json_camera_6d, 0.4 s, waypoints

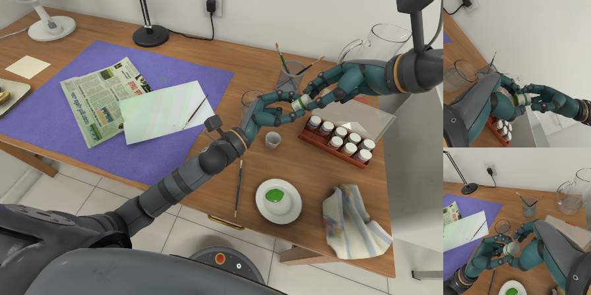R 193 -105 425, -67 42 62, 25 -65 71, 41, tips 15 18 124, 24 74 125, 6 74 125, -10 40 65, -21 39 59. L 166 -92 444, 98 -12 -17, 2 85 -53, 22, tips 15 -27 124, 23 -63 126, 6 -64 125, -10 -43 56, -22 -41 51. Camera 1281, 0 -53 -85
{"right": {"position": [0.193, -0.105, 0.425], "rotation": [-0.700, -0.634, -0.328, 0.255, -0.651, 0.715], "gripper": 0.041, "thumb": [0.015, 0.018, 0.124], "index": [0.024, 0.074, 0.125], "middle": [0.006, 0.074, 0.125], "ring": [-0.010, 0.040, 0.065], "little": [-0.021, 0.039, 0.059]}, "left": {"position": [0.166, -0.092, 0.444], "rotation": [-0.206, -0.517, -0.831, 0.016, 0.847, -0.531], "gripper": 0.022, "thumb": [0.015, -0.027, 0.124], "index": [0.023, -0.063, 0.126], "middle": [0.006, -0.064, 0.125], "ring": [-0.010, -0.043, 0.056], "little": [-0.022, -0.041, 0.051]}}

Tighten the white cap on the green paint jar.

{"right": {"position": [0.189, -0.103, 0.427], "rotation": [-0.698, -0.639, -0.323, 0.259, -0.646, 0.718], "gripper": 0.045, "thumb": [0.015, 0.017, 0.125], "index": [0.024, 0.076, 0.125], "middle": [0.006, 0.076, 0.125], "ring": [-0.010, 0.041, 0.066], "little": [-0.021, 0.039, 0.060]}, "left": {"position": [0.166, -0.092, 0.444], "rotation": [-0.206, -0.517, -0.831, 0.016, 0.847, -0.531], "gripper": 0.007, "thumb": [0.017, -0.047, 0.118], "index": [0.022, -0.052, 0.122], "middle": [0.006, -0.055, 0.122], "ring": [-0.011, -0.042, 0.056], "little": [-0.021, -0.041, 0.051]}}
